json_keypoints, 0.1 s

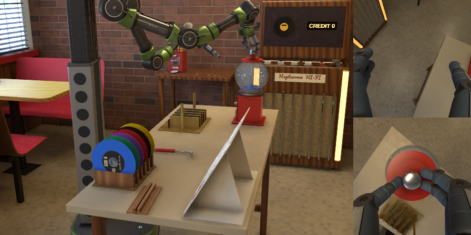R 760 62 391, 30 15 -94, 47 -88 2, 27, tips 0 -23 145, 12 22 146, -12 20 146. L 599 503 312, 74 10 -67, 14 -99 0, 126, tips 0 74 145, 12 -72 147, -12 -72 147. Base. Camera 419 -2177 690, -3 96 -28, 100 2 -2
{"right": {"points": [723.4, 44.8, 504.0, 748.9, 83.1, 390.7, 771.1, 41.7, 391.4], "thumb": [0.0, -23.0, 144.6], "index": [11.5, 22.0, 146.2], "middle": [-11.5, 20.3, 145.9]}, "left": {"points": [510.6, 490.8, 392.4, 608.7, 430.3, 312.2, 589.0, 575.0, 311.8], "thumb": [0.0, 73.6, 145.4], "index": [11.5, -71.6, 147.1], "middle": [-11.5, -71.8, 146.6]}, "base": [0.0, 0.0, 0.000]}

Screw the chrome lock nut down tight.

{"right": {"points": [732.9, 30.6, 504.7, 740.3, 78.0, 392.0, 777.9, 46.1, 391.8], "thumb": [0.0, -24.0, 144.6], "middle": [-11.5, 22.0, 145.9]}, "left": {"points": [510.6, 490.8, 392.4, 608.7, 430.3, 312.1, 588.9, 575.0, 311.7], "thumb": [0.0, 73.5, 145.4], "middle": [-11.5, -71.9, 146.6]}, "base": [0.0, -0.1, 0.000]}
